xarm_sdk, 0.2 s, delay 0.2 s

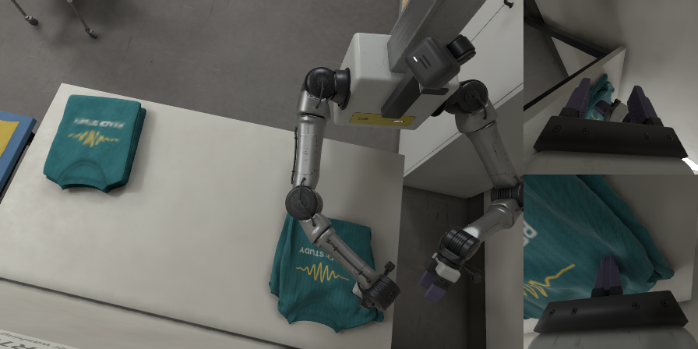R 650 -49 24, 0 0 -100, 45 89 0, 0. L 632 132 107, 75 -32 -57, 53 -23 82, 60. Base. Camera 667 -412 1138, -34 1 -94, -6 100 3
right.set_servo_cartesian([649.6, -49.2, 24.0, -179.8, 0.1, 153.2])
right.set_gripper_position(0)
left.set_servo_cartesian([632.1, 131.7, 106.7, 125.1, -0.2, 67.0])
left.set_gripper_position(544)
base.move(0.0, 0.0, 0.0)

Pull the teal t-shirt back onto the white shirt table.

right.set_servo_cartesian([648.9, -49.2, 65.3, -179.9, 0.1, 153.2])
right.set_gripper_position(173)
left.set_servo_cartesian([632.1, 131.7, 106.7, 125.1, -0.4, 67.0])
